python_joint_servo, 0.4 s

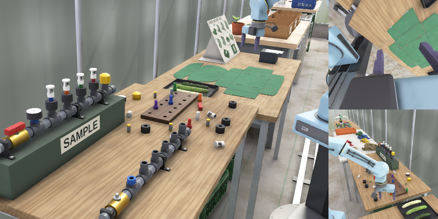R joints 81 12 4 113 -19 65 -94, 151 -400 227, 0 0 -100, 0 -100 0, 72. Torso joints 513. Base. Camera 1437 740 571, -53 -76 -37, -83 56 5
arm.servo_j([1.414, 0.212, 0.073, 1.967, -0.324, 1.129, -1.640])
arm.gripper.move(0.072)
torso.move(0.513)
base.move(0.000, 0.000, 0.000)

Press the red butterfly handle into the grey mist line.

arm.servo_j([1.413, 0.213, 0.072, 1.966, -0.325, 1.129, -1.639])
base.move(0.089, 0.056, -0.100)
